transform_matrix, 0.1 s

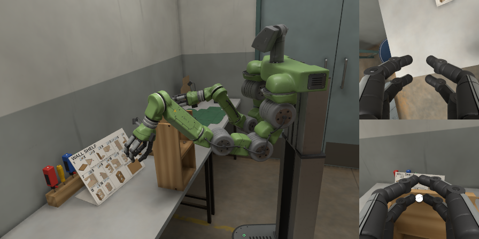R 547 -82 484, 98 -12 -17, -13 -99 -7, 0, tips 19 -7 146, 18 6 146, -18 13 147, -18 -13 147. L 677 305 378, 50 8 -86, -56 -73 -39, 21, tips 19 19 147, 18 -18 147, -18 -19 147, -18 19 147. Base. Camera 410 1186 862, 7 -93 -35, -100 -5 -8
right matrix: 0.162 -0.129 0.978 0.547 -0.095 -0.989 -0.115 -0.082 0.982 -0.074 -0.172 0.484; gripper: 0.000; thumb: 0.019 -0.007 0.146; index: 0.018 0.006 0.146; middle: -0.018 0.013 0.147; ring: -0.018 -0.013 0.147
left matrix: 0.667 -0.556 0.496 0.677 -0.674 -0.734 0.082 0.305 0.318 -0.390 -0.864 0.378; gripper: 0.021; thumb: 0.019 0.019 0.147; index: 0.018 -0.018 0.147; middle: -0.018 -0.019 0.147; ring: -0.018 0.019 0.147
base: 0.000 0.000 0.000

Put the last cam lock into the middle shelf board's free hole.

right matrix: 0.222 -0.081 0.972 0.534 -0.070 -0.995 -0.067 -0.067 0.972 -0.053 -0.227 0.459; thumb: 0.019 -0.005 0.145; index: 0.018 0.003 0.145; middle: -0.018 0.007 0.145; ring: -0.018 -0.006 0.145
left matrix: 0.667 -0.556 0.496 0.677 -0.674 -0.734 0.082 0.305 0.319 -0.389 -0.864 0.378; thumb: 0.019 0.018 0.147; ring: -0.018 0.018 0.147
